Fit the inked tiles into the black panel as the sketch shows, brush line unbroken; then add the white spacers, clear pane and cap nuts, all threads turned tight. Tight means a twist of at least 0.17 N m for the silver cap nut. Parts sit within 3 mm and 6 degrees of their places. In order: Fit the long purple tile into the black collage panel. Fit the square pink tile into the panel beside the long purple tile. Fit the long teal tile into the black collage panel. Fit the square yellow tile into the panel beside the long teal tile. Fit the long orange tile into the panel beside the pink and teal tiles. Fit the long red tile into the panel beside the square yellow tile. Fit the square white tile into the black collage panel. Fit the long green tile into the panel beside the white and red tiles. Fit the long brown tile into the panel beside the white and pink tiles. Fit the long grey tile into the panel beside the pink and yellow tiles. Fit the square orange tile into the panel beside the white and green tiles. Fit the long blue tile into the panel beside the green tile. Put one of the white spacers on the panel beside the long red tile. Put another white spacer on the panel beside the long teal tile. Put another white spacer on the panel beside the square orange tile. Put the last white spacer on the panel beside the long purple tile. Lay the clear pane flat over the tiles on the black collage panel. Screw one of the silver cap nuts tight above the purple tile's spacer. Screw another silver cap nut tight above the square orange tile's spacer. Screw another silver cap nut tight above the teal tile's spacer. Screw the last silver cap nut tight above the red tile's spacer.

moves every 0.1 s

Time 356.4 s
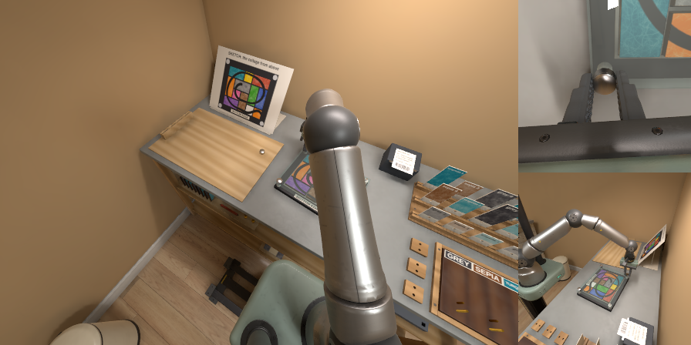C556 R553659392500600500437500423023e532561313

R500500500499559500500e481510502
R500501500499559500500
R500501500500554499500
R500500500500533499500
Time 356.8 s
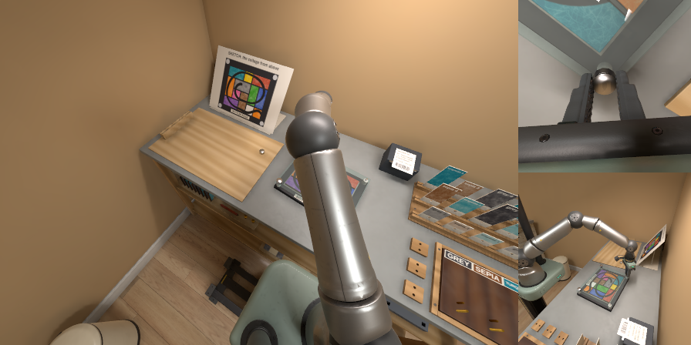C556 R553659392500600500401500488023e525565313

R500500500500511500500
hold
hold
R500500500500475500510
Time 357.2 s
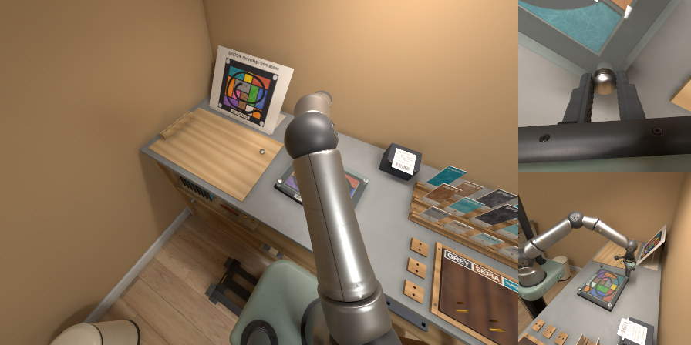C556 R553659392500600500400500493023e524565313

R500500500500450500508
R500500500500442500500
R500500500500442500500
R500500500500442500500
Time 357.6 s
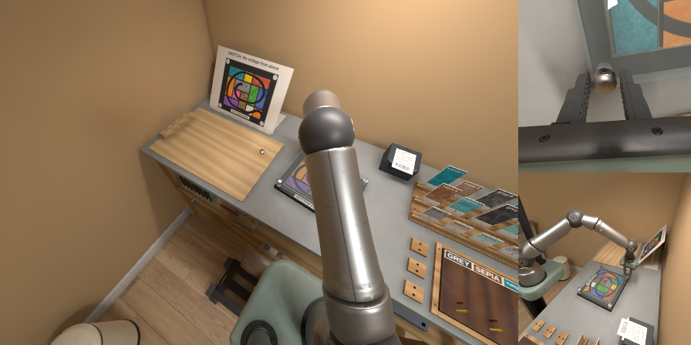C556 R553659392500600500442500418031e531562313

R500500500500441500500
R500500500500441500500
R500500500500442500500
R500500500500442500500
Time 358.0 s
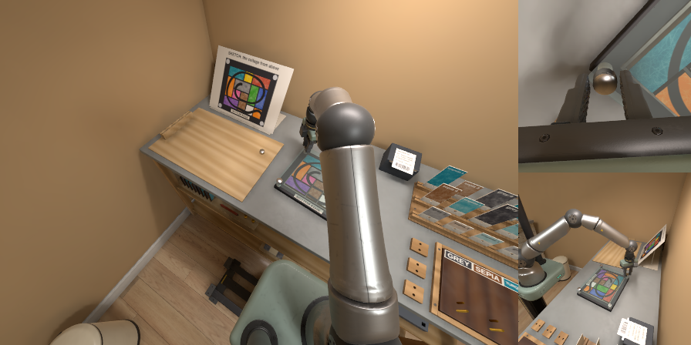C556 R553659392500600500528500404031e538560312

R501500500500442500500
R500500500500442500500
R500500500500442500500
R500500500500441500500
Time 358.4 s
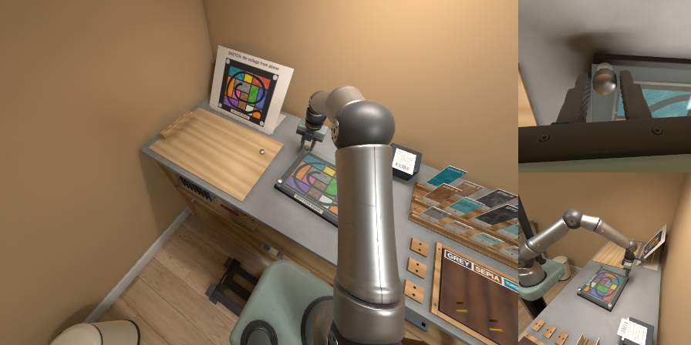C556 R553659392500600500593500462031e545558312

R500500500500441500500
R500500500500442500500
R500500500500442500500
R500500500500442500500e513502500
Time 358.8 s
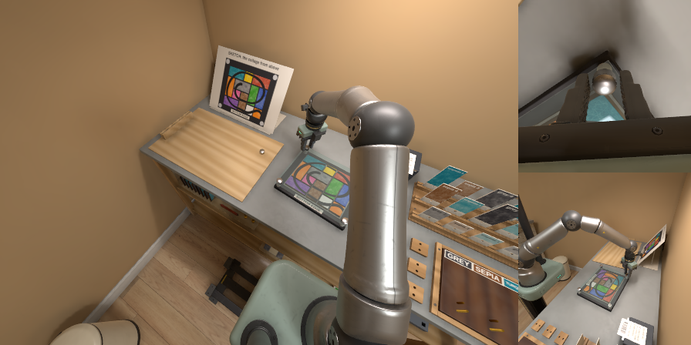C556 R553659392500600500587500549031e553558312

R500500500500442500500
R499500500500442500500
R501500500500442500500
R500500500500442500500
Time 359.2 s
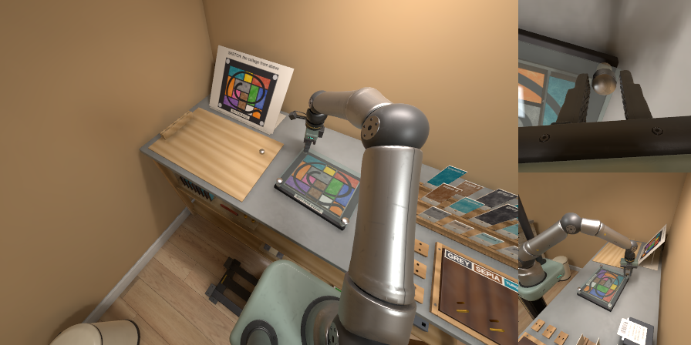C556 R553659392500600500516500599031e560559311

R500500500500442500500
R500500500500441500500
R500500500500450500469
R500500500500492500500
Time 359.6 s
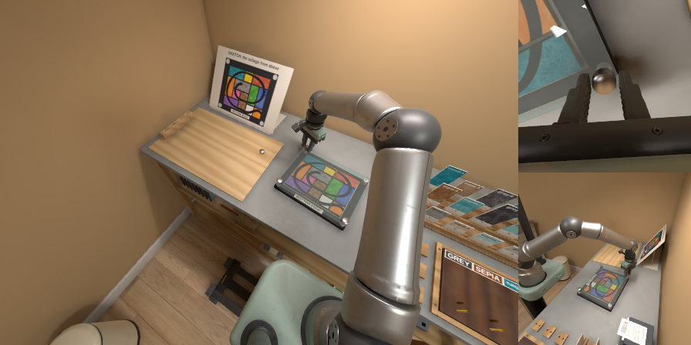C556 R553659392500600500445500584024e566562311

R500500500500536500500
R500500500500555500500
R500500500500558500500
R500500500500559500500
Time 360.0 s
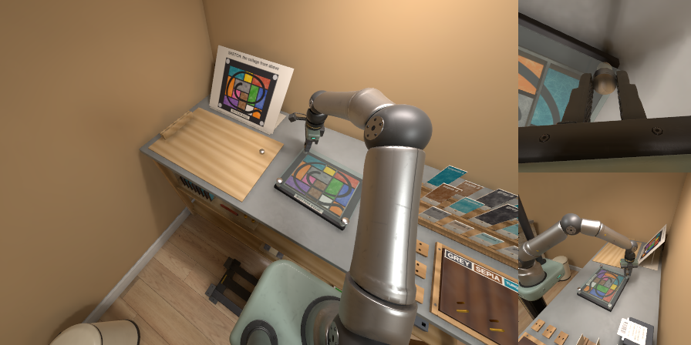C556 R553659392499600500523500597024e561560311

R500500500500559499500
R500500500500558499500
R500500500500558500500
R500500500500559500500
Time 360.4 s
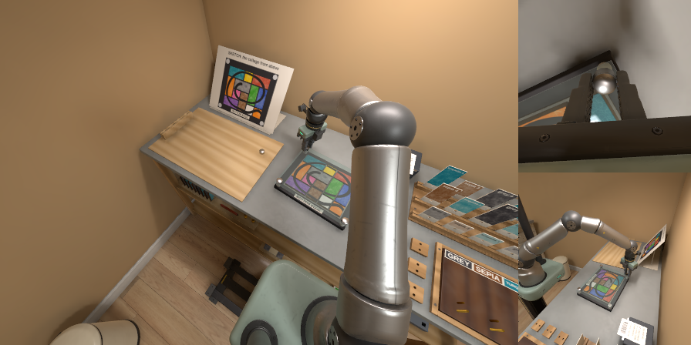C556 R553659392500600500590500543024e554558312

R500500501500559500500
R500500501500558500500
R500500501500558500500
R500500501500559500500
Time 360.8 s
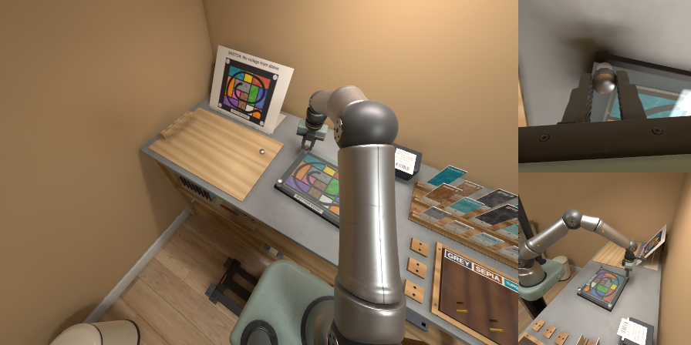C556 R553659392500600500590500455024e547558312

R500501501500559500500
R500501500500558500500
R500501500500558500500
R500501500500558500500
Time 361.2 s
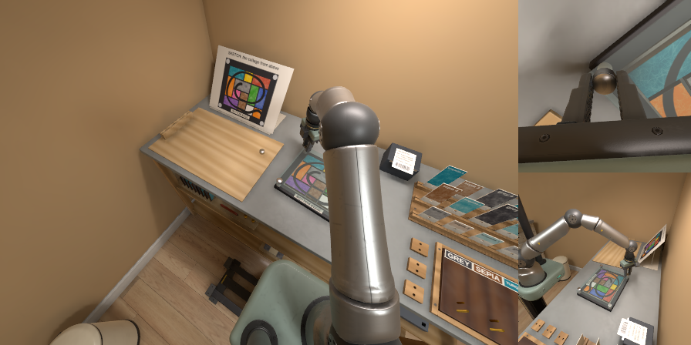C556 R553659392500600500521500402024e539559312

R500501500500558500500
R500501500499558500500e480507502
R500501500499559500500
R500501500499559499500
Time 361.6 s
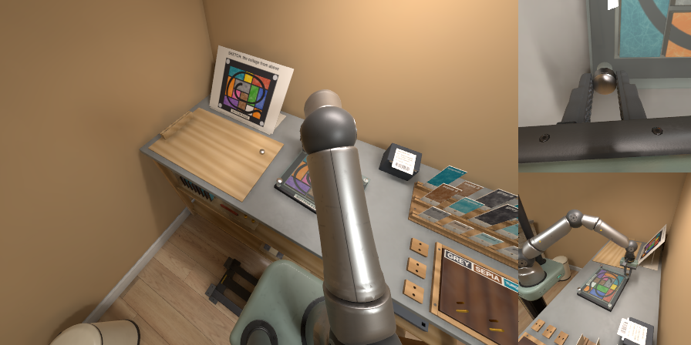C556 R553660392500600500436500423024e531562313

R500501500500558499500
R500501500500558500500
R500501500500554500500
R500501500500533500500
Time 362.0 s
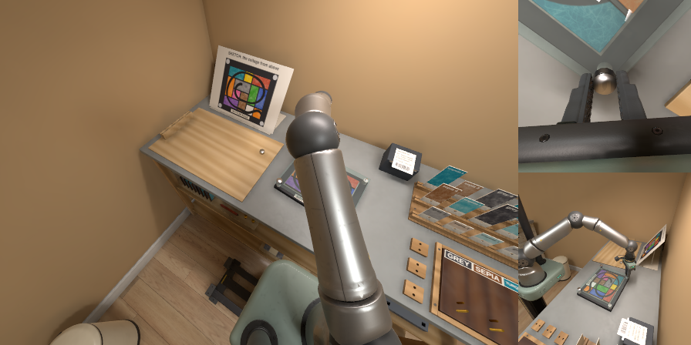C556 R553660392500600500400500494024e525565313

R500501500500511500500
hold
hold
R500501500500475500510
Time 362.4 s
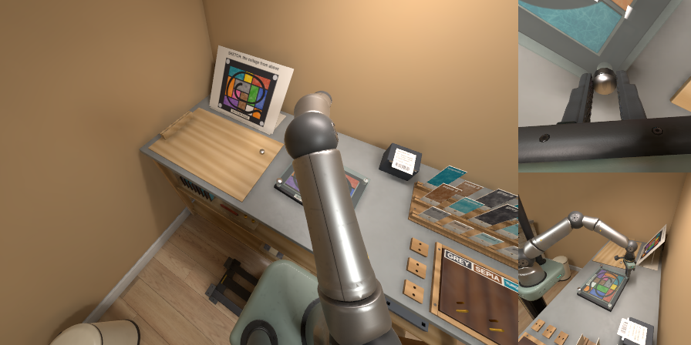C556 R553660392500600500400500493027e525565314

R500501500500450500507
R501500500500442500500
R500499500500441500500
R500499500500441500500
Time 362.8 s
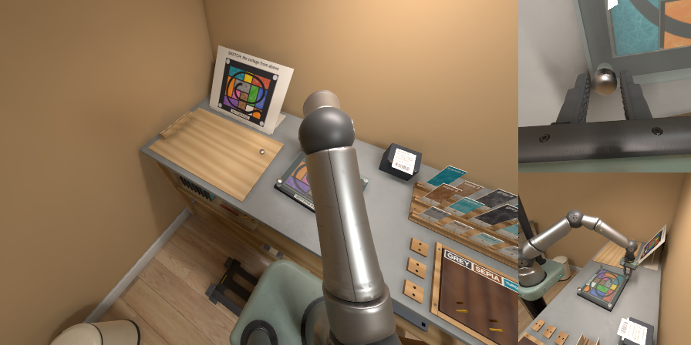C556 R553660392500600500443500418031e531562313

R500500500500442500500
R500500500500442500500
R500500500500442500500
R500500500500442500500
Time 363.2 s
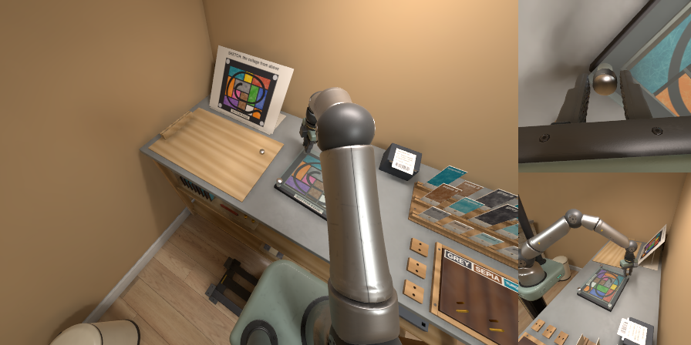C556 R553660392500600500528500404031e538560313

R500499500500442500500
R500499500500441500500
R500500500500442500500e514499500
R501501500500442500500
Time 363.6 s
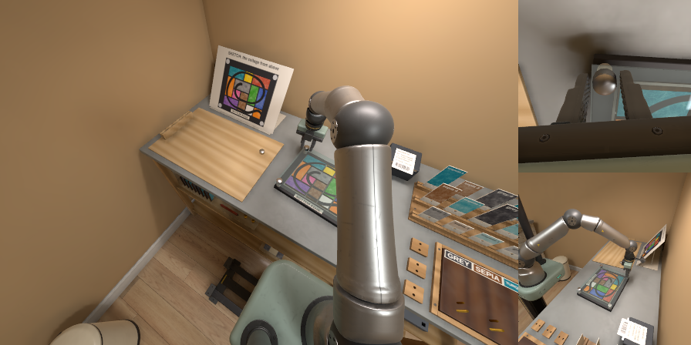C556 R553660392500600500593500462031e545558312

R500500500499442500500
R500500500499442500500
R500500500500441500500
R500500500500441500500
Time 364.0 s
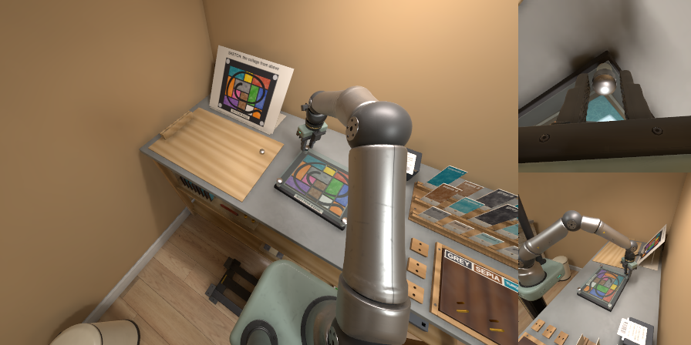C556 R553659392500600500587500549031e552559312

R500500500500442500500
R500501500500442500500
R500500500500442500500
R500500500500442500500
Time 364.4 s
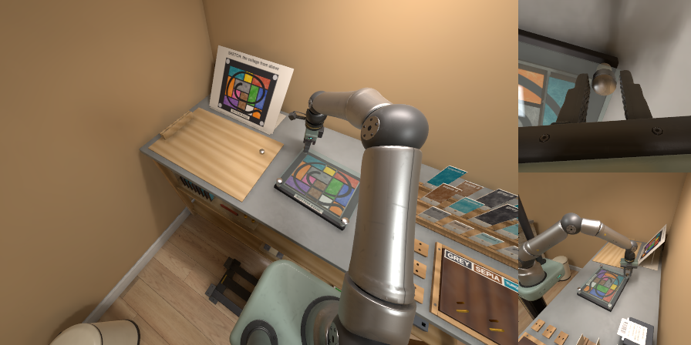C556 R553660392500600500516500599031e560560312

R500500500500442500500
R500500500500442500500
R500500500500450500469
R500500500500491500500
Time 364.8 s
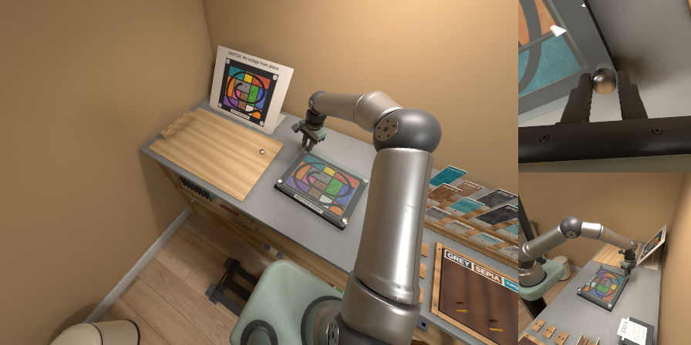C556 R553660392500600500445500584023e567562311

R500500500500535500500
R500500500500555500500
R500500500500559500500
R500500500500559500500
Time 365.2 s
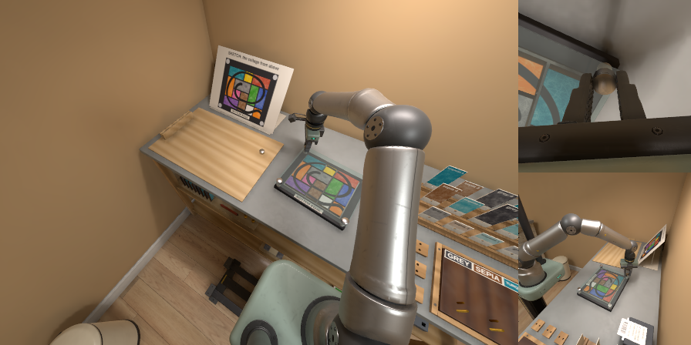C556 R553660392500600500523500597023e561560312

R500500500500559500500
R500500500500558500500
R500500500500558500500
R500500500500559500500
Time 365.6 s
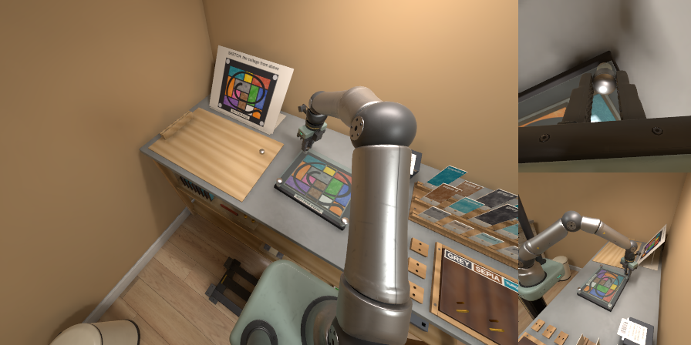C556 R553660392500600500591500542023e554559312

R500500501500559500500
R500500501500558500500
R500500501500558500500e479501501
R500500501500558500500
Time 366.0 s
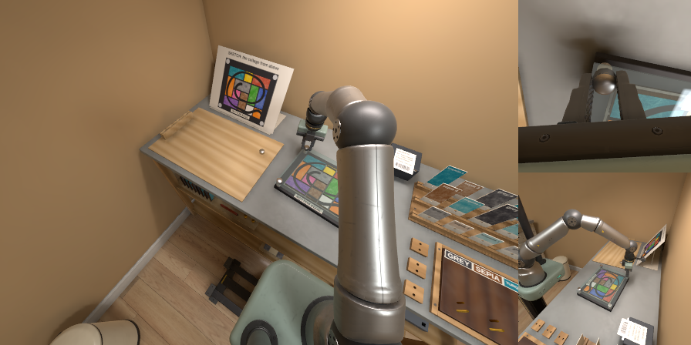C556 R553660392500600500590500455023e546558312

R500500500500558500500
R500500500500559500500
R500500500500559500500
R500500500500558500500
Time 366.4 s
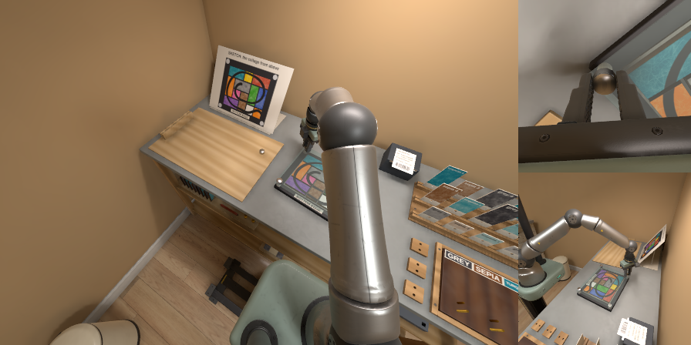C556 R553660392500600500521500402023e539559312

R500500500499558500500
R500500500499559500500
R500500500500559499500
R501500500500559499500
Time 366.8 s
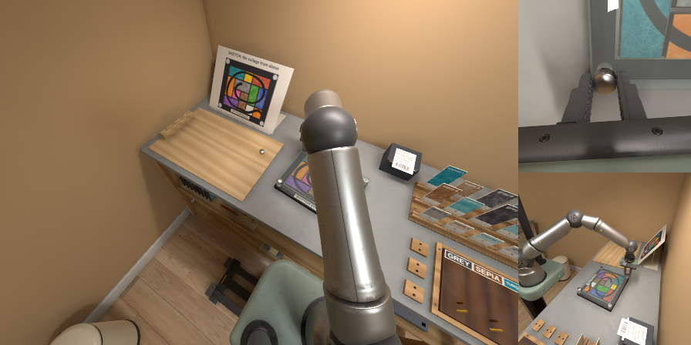C556 R553660392500600500438500422025e532562313

R501500500500560500500
R500500500500560500500
R500500500500555500500
R500500500500535500500
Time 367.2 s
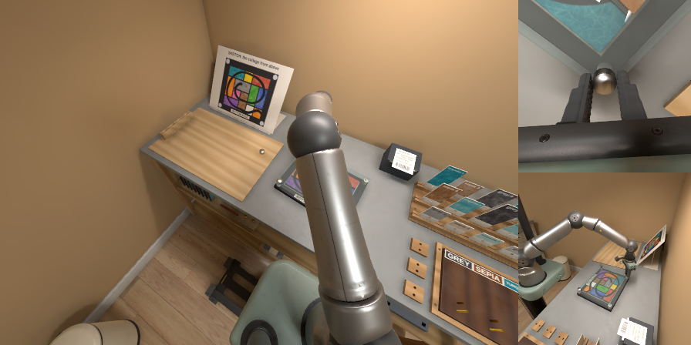C556 R553659392499600500400499492024e526565313

hold
hold
hold
R500500500500501500515
hold
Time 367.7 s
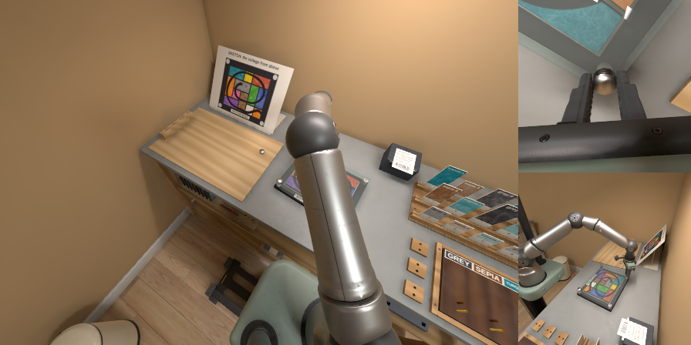C556 R553659392500600500400500497029e525565314

hold
hold
R500496500
R500488500
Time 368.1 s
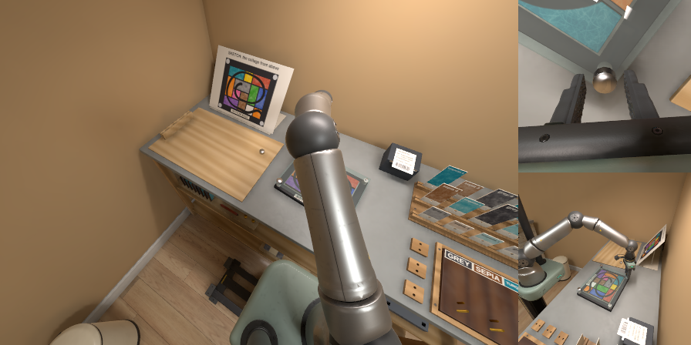C556 R553658392500600500400500498039e525565313

R497482500500496500500
R492481500500489500500
R482485501500478500500
R471493501500464500500
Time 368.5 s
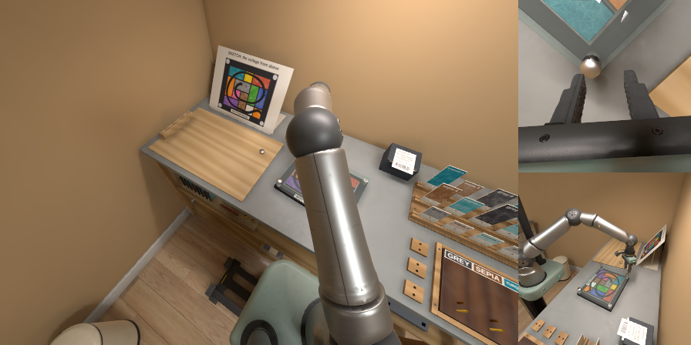C556 R547651392500600500404500473039e524561311

R462499501500455500500
R458500502500451500500
R457500502500450500500e489500497
R456500502500449500500
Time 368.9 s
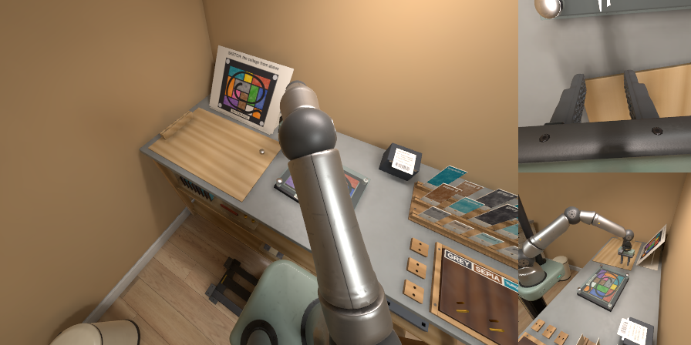C556 R528651393500600500449500414039e521560309

R456500501500449500500
R457500502500450500500
R459503502500452500500
R463509501500456500500
